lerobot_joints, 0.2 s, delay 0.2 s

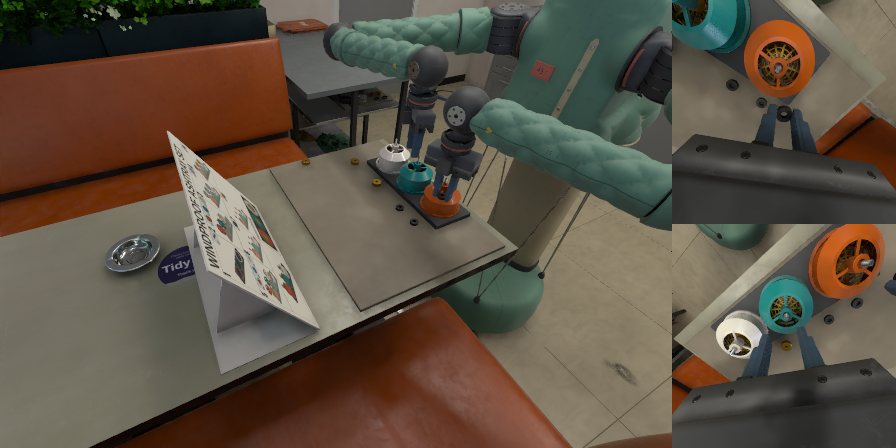R joints 83 42 -80 125 89 -98 113, 608 -89 889, 0 0 -100, 50 86 0, 36. L joints 83 38 -82 118 85 -95 93, 659 70 859, 1 0 -100, -24 97 0, 20. Torso joints 643. Base. Camera 1241 450 1351, -43 -60 -68, -82 57 1
{"right_j1.pos": 83.1, "right_j2.pos": 41.6, "right_j3.pos": -79.7, "right_j4.pos": 124.8, "right_j5.pos": 88.5, "right_j6.pos": -97.8, "right_j7.pos": 112.7, "right_grip.pos": 33, "left_j1.pos": 82.5, "left_j2.pos": 38.5, "left_j3.pos": -82.4, "left_j4.pos": 117.8, "left_j5.pos": 85.4, "left_j6.pos": -95.3, "left_j7.pos": 92.8, "left_grip.pos": 19, "t1.pos": 643.2, "forward.pos": 0.0, "left.pos": 0.0, "turn_left.pos": 0.0}

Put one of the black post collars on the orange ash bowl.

{"right_j1.pos": 84.9, "right_j2.pos": 44.8, "right_j3.pos": -78.8, "right_j4.pos": 122.1, "right_j5.pos": 90.5, "right_j6.pos": -98.5, "right_j7.pos": 107.1, "right_grip.pos": 33, "left_j1.pos": 84.4, "left_j2.pos": 36.2, "left_j3.pos": -80.6, "left_j4.pos": 121.8, "left_j5.pos": 88.8, "left_j6.pos": -97.6, "left_j7.pos": 99.2, "left_grip.pos": 0, "t1.pos": 642.8, "forward.pos": 0.0, "left.pos": 0.0, "turn_left.pos": 0.0}
